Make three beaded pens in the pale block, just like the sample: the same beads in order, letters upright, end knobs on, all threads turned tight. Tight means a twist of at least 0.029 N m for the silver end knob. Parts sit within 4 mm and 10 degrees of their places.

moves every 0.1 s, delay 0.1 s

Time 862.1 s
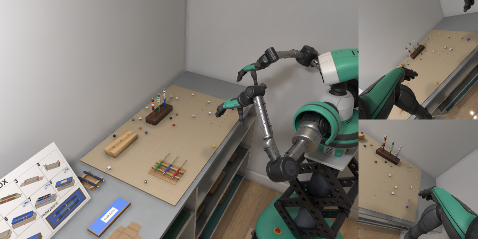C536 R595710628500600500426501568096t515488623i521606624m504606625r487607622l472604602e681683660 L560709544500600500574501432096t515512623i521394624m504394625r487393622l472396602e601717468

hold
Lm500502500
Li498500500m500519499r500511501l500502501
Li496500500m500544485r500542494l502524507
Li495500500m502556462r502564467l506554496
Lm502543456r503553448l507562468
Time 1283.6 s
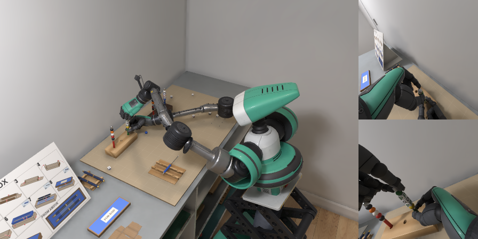C536 R433754577429537439435500576000t517537625i517556626m506545563r490543556l478542551e565736607 L432729577475591532579500561009t515470624i515436626m506457572r490460564l478460557e498700499

L501499500t500495500i500505500l501501502
L501498499500501500500
L501497499i501506500l501501501
L501498499501502500500t500496500i501506500
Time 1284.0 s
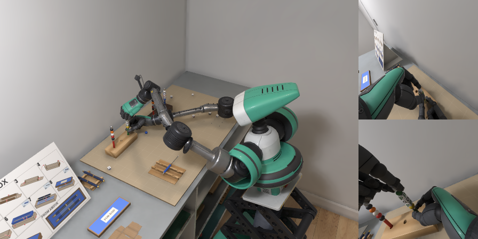C536 R433754577429537439435500576000t517537625i517556626m506545563r490543556l478542551e565736607 L432728576475591532579500561004t515467624i515440626m506457574r490460566l479461559e498700499

L501499500500508500500t500498500
L499499499500517500500t500496498i500504498r500500499e497500481
L498500499500527500500t501491497i501508497m500500497r500500497l500500498
L498500499501535499500i501508497l501500497
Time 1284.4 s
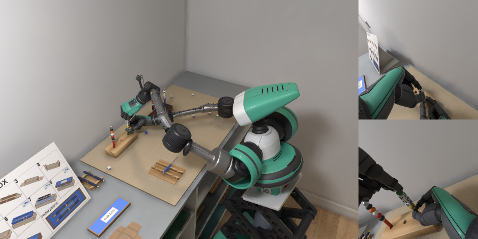C536 R433754577429537439435500576000t517537625i517556626m506545563r490543556l478542551e566736607 L432728577479591535587500550002t515466625i516443626m506457574r490460566l479461560e497700494

L498500499501537499500t500491497m500500497r500500497
L498499499501534500500m500500497r500500497l501499497
L498498500501524501500m500500497r500500497e497508487
L499499500501511500500t499492498i501509497m500500497r500500497l500500498
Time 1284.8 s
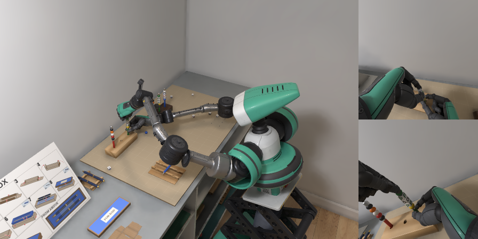C536 R433754577429537439435500576000t517537625i517556626m506545563r490543556l478542551e566736607 L432728576500592540600500501000t516465624i516443626m506456571r490460563l479461556e494706482

L501498500501503500500m500500497r500500497l500500498
hold
Lm500500497r500499497l500499498
L500499500500508500500
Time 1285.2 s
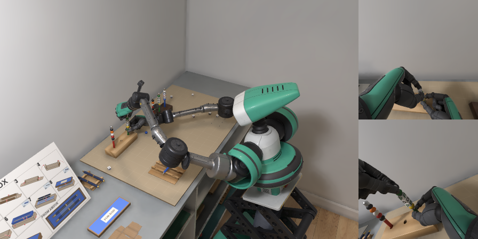C536 R433754577429537439435500576000t517537625i517556626m506545563r490543556l478542551e566736607 L432728576504591541600500491000t516465624i516443626m506456567r490460559l479460554e494707481

L499499501500522500500m500500497l500499498
L497499500500531500500
L497499500500534500500m500499498r499499499l500499499
L498499501501527500500
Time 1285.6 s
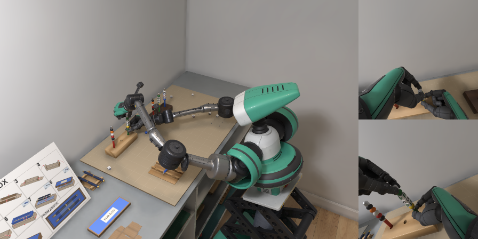C536 R433754577429537439435500576000t517537625i517556626m506545563r490543556l478542551e566736607 L432728577515592537593500464000t516465624i516443626m507456564r490459557l478459552e492711481

L499499501501513500500r500499499
Lt501496499r500498499
L501499499t500497499i500502499
Lt500505502i499497502m500501511r500502510l501503509
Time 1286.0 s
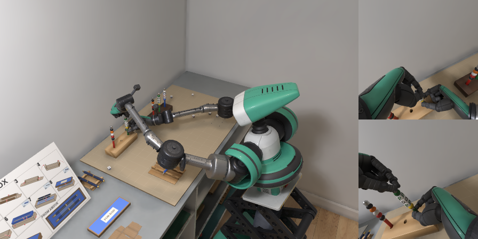C536 R433754577430537439435500576000t517537625i517556626m506545563r490543556l478542551e565736607 L432728577524591533581500442000t515460623i517449624m507455563r490458556l478458551e491713485

Lt499510502i498488502
Lt500510501i499488501
Lt500507500i499489500m500500502r500500502l500500502
Li499495500m500500501r500500501
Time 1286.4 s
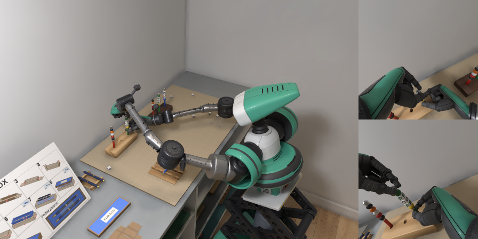C536 R433754577429537439435500576000t517537625i517556626m506545563r490543556l478542551e565736607 L432728577524591533582500442004t515467625i516440625m507456573r490460566l479462560e491713485

hold
hold
L501499500499500501500i500501500
hold
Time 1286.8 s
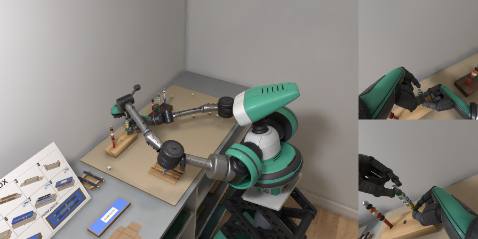C536 R433754577429537439435500576000t517537625i517556626m506545563r490543556l478542551e566736607 L432728577524591533582500442010t515470624i515435625m507456574r490460566l479461560e491713485

L501499501496498503500
L502499501491495506500e504488505
L503498502489494507500
L502498502490494506500
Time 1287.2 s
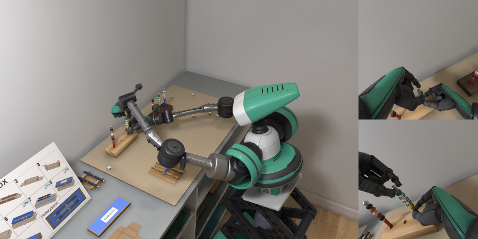C536 R433754577429537439435500576000t517537625i517556626m506545563r490543556l478542551e565736607 L432728577518594528584500445010t515470624i515436625m507456574r490460566l479461560e492711486

L501499500493495504500
L501499500496498502500
hold
hold
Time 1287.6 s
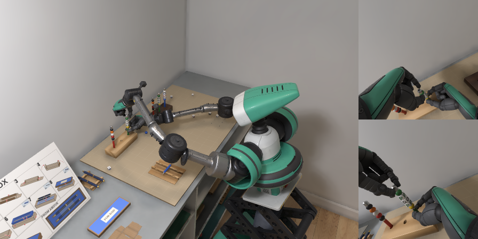C536 R433754577429537439435500576000t517537625i517556626m506545563r490543556l478542551e565736608 L432728577511598518587500451010t515470624i515436625m507456574r490460566l479461560e493708488

hold
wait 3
L501500501
hold
hold
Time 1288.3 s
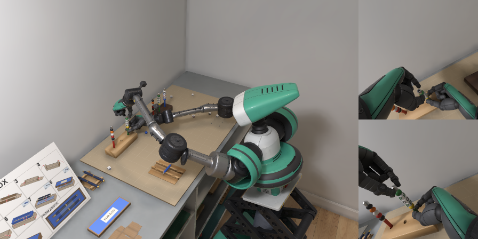C536 R433754577429537439435500576000t517537625i517556626m506545563r490543556l478542551e565736607 L432728577511598518587499451010t515470624i515436625m507456574r490460566l479461560e493707489

hold
Rt501510497i501492497 L499499499t500495500i501505500
Rt501500500i500499500
Rt500499500i500501500 L499500499i501505500
R501499500t500498500i500501500 Lt500496500i500505500
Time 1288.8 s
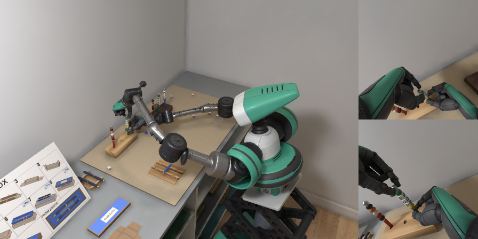C536 R433754577429537439435500576000t517537625i517557626m506545563r490543556l478542551e565736607 L432728577511598518587499451005t515467624i516439626m507456574r490460566l479461560e493708489

R505497504t500498500i500502500 Lt500496500i500505500
R509495508t500498500i500502500 Lt500496500i501506500
R511494510t500493499i499507499m500498503r500500503l501498502 Lt500496499i501505499r500500499
R510494508t499494499i498506499m500498505r500499504l500499503 L500499501t500492498i501508497m500500497r500500497l500499498
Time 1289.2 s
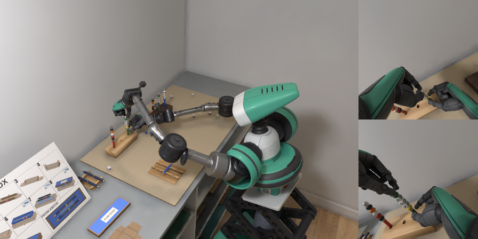C536 R435753579429537440435500576003t516534625i517559626m506545563r490543556l478542551e567736610 L432728577511598518587499451000t515463624i516445626m507456574r490460566l479461560e493708489

R506496504m500499507r500497504l501498506 L500500501499500500500t500495498i500505498l501500497
Rr500498505l500500504 L500500501t500496499m500500497r500500497l501500497
R501500500m500500503r500500504l500499502 L500500501499500500500m500500497r500500497l501500497
Rm500500502r500500504l500500502 Lt500501501i500500501m500500503r500500503l500500503
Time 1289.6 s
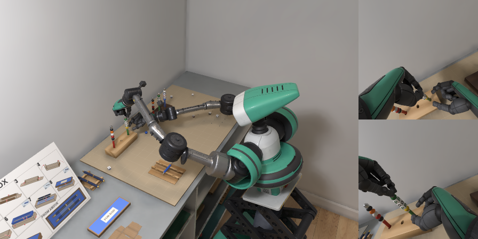C536 R437751581429537439435500576011t516528624i515565625m507543569r490540560l479540555e569736614 L432728577511598517587499451000t515460624i517448625m507456572r490460564l479461558e493708490

Rm500500502 L500499500t500497501i500501501
Rm500500502r500500502
Rm500500502l500500501 Lt500498500l500500501
Rm500500502r500500501 Lt500502499i500498500
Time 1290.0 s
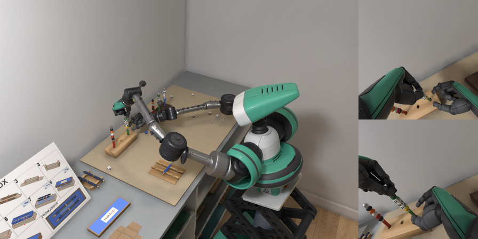C536 R438751581429537439435500576011t516528624i515566625m507543572r490540565l478540558e570736614 L431728577511598516587499451000t515460625i516447626m507456574r490460566l479461560e493707491

R500499500 Lt500508499i499492500
Rm500501501l501500501 Lt500511500i498487500
Lt500510500i499489500
Rl501499501
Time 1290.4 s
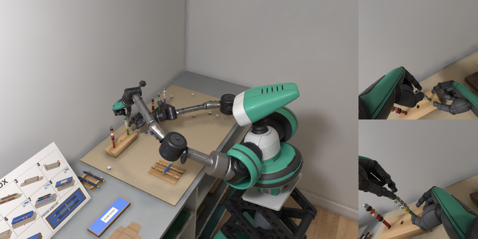C536 R438751581429537439435500576011t516528624i515566625m507543574r490540566l478540559e569736614 L431728577511598516587499451002t515466624i516441626m507456574r490460566l479461560e493707491

L500498500
L500491500
L500483499
L499481495
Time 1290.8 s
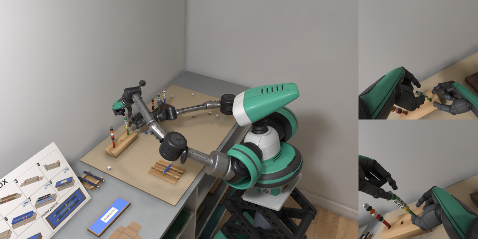C536 R437751581429537439435500576011t516528624i515566625m507544574r490540566l479539560e569736614 L431726577511598516587499451011t515472624i515435626m507456574r490460566l479461560e494707491

L496484490
L494489488
L495493489
L498497494
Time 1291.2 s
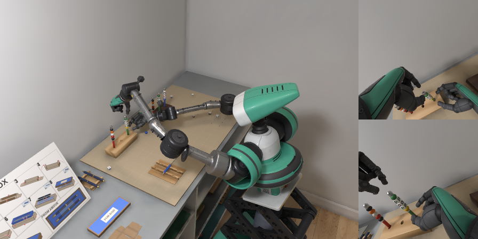C536 R438751581429537439435500576011t516528624i515566625m507544574r490540566l479539560e569736614 L430720574511598516587499451011t515472624i515435626m507456574r490460566l479461560e494705492

L499498498
L500499500
hold
hold
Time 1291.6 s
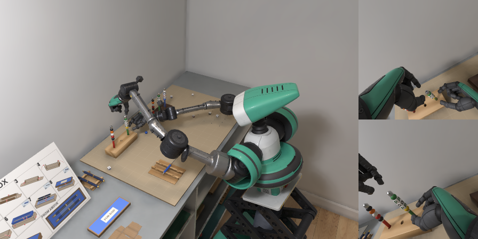C536 R438751581429537439435500576011t516528624i515566625m507544574r490540566l479539560e569736614 L429719572511598516587499451011t515472624i515435626m507456574r490460566l479461560e494705492

hold
hold
L502510505e500500497
R501499501 L504521509
R506495504 L504521507
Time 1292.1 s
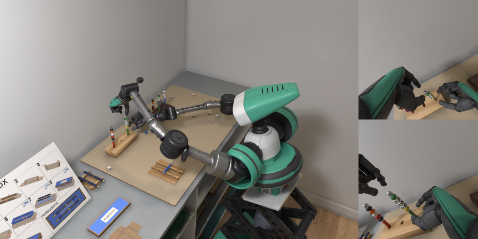C536 R438751581429537439435500576011t516528624i515566625m507544574r490540566l479539560e569736614 L429722574511598516587499451011t515472624i515435626m507456574r490460566l479461560e494705491

R512490508 L502517503
R521485509 L501509501
R530485506
R538486504 L501499500
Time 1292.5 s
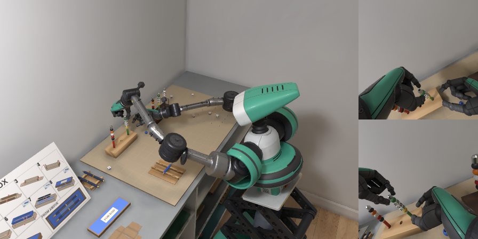C536 R444747584429537440435500576011t516528624i515565625m507544574r490540566l479539560e574734620 L430728575511598516587499451011t515472624i515435626m507456574r490460566l479461560e493708489

R542487502
R539489501e528494524
R534491500
R526493500
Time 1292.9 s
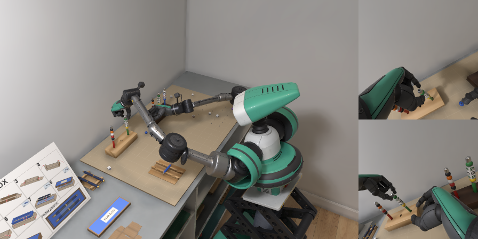C536 R461741586429537440435499576011t516528624i515565625m507544574r490540566l479539560e586733631 L430728575511598516587499451011t515472624i515435626m507456574r490460566l479461560e493708489

R519495500
R510497500
R503499500
hold
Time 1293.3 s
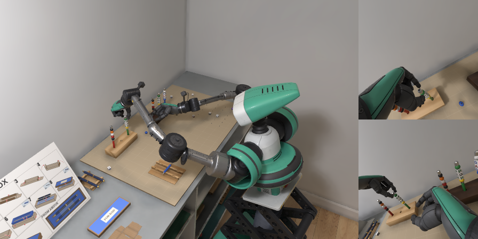C536 R468740586429537440435500576011t516528624i515565625m507544574r490540566l479539560e592732636 L430728575511598516587499451011t515472624i515435626m507456574r490460566l479461560e493708489

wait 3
Lt500494500i500506500
hold
Li500507500
L500499500t500495500i501507500
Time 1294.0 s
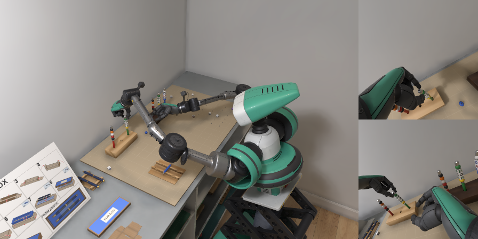C536 R468740586429537439435500576011t516528624i515565625m507544574r490540566l479539560e593732636 L430728575511598516587499451006t515468624i515439626m507456574r490460566l479461560e493708489

Lt500496500i501507500
Lt500497499i501504498
L502500501499500501500t501493497i502508496m500500498r500500498l500499498
L503500503498500502500t501488496i502511495m500500497r500500497l501500497
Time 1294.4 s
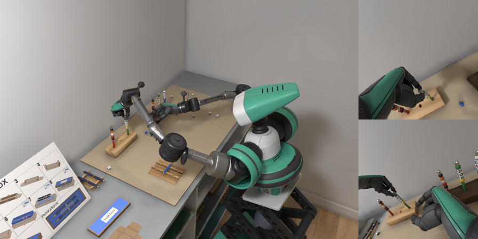C536 R468740586429537439435500576011t516528624i515565625m507544574r490540566l479539560e592732636 L430728575511598516587499451002t515466625i516443627m507456574r490460566l479461560e493708489

L504500504497500502500t501488496
L504499504497500503500m500500497r500500497l501500497
Lm500500497r500500497
Lm500500497l500500497
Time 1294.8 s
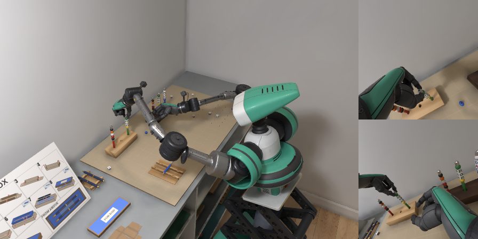C536 R468740586429537439435500576011t516528624i515565625m507544574r490540566l479539560e592732636 L431728577507599513587500451000t515465624i516443625m507456571r490460563l479461557e494707490

L500500500m500500497r500500497l500500498
hold
Lt502490497m500500497r500499497l500499498
L501498500
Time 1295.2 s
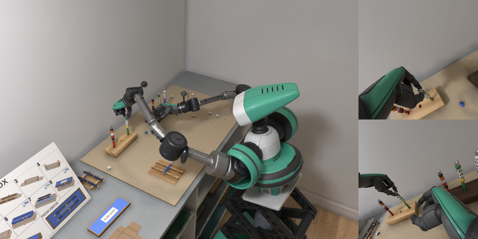C536 R468740586429537439435500576011t516528624i515565625m507544574r490540566l479539560e592732636 L431728577507599512587500451000t515465624i516443626m507456567r490460559l479461554e494707491

L501490500m500500497l500499498
L500481500m500500497r499499498
L500477500
L500477498
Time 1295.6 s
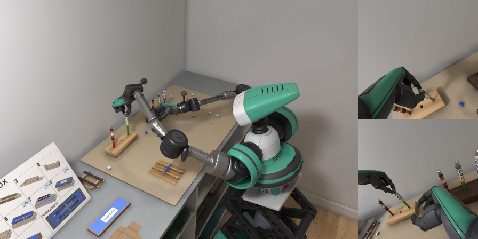C536 R468740586429537439435500576011t516528624i515565625m507544574r490540566l479539560e592732636 L431723577507599512587500451001t516465624i516443626m507456564r490459557l479460552e494705492

L495483490m500499499r500498499l500499499
L490490480e501495494
L487497475
L488499476
